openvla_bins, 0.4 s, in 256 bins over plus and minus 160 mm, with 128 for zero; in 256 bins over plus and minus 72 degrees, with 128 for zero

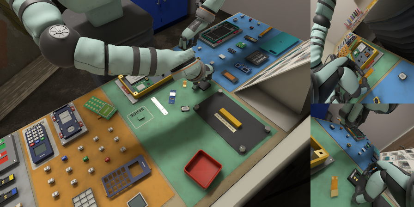R 169 -70 652, 16 54 83, 79 -57 22, 20, tips 14 16 91, 14 61 92, 5 37 53. L 123 -200 685, 9 59 80, 82 -50 28, 1, tips 15 -28 91, 16 -46 92, 5 -36 58. Base. Camera 500, -9 -59 -80

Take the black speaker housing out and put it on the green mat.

128 128 128 128 128 128 79 128 122 129 128 134 129 128 128 128 128 128 128 128 128 128 0 128 128 128 128 128 128 128 128 128 128 128 128
